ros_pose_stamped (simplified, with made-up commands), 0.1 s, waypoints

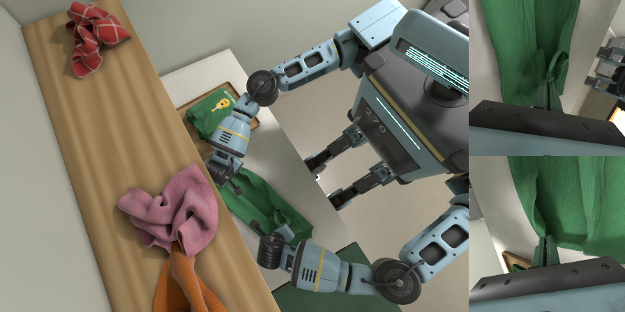R 521 -190 40, -44 -13 -89, 84 29 -46, 3. L 488 92 68, -48 -17 -86, -87 -8 50, 2. Base. Camera 679 77 1044, -17 -30 -94, -88 47 0
right_pose: {position: {x: 0.5213, y: -0.1897, z: 0.0398}, orientation: {x: -0.567, y: -0.789, z: 0.186, w: 0.145}}
right_gripper: {position: 0.0031}
left_pose: {position: {x: 0.4881, y: 0.0918, z: 0.0682}, orientation: {x: 0.722, y: -0.640, z: -0.127, w: 0.230}}
left_gripper: {position: 0.0024}
base: {forward: 0.0000, left: 0.0000, turn_left: 0.000}

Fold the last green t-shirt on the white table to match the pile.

right_pose: {position: {x: 0.5276, y: -0.1873, z: 0.0335}, orientation: {x: -0.563, y: -0.786, z: 0.202, w: 0.155}}
right_gripper: {position: 0.0009}
left_pose: {position: {x: 0.5044, y: 0.0977, z: 0.0417}, orientation: {x: 0.697, y: -0.657, z: -0.131, w: 0.254}}
left_gripper: {position: 0.0003}
base: {forward: 0.0000, left: 0.0008, turn_left: 0.000}
